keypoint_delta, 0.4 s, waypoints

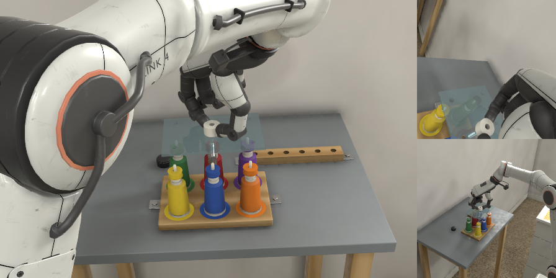R -13 471 730, 0 100 1, -67 -1 74, 10, tips 24 43 154, 25 86 156, 9 64 89, -15 61 80, -31 59 72. Camera 627, -3 55 83, 100 5 0

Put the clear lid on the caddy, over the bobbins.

R498509501492501505505501489t502512495i502488494m500500500r500500500l501500500
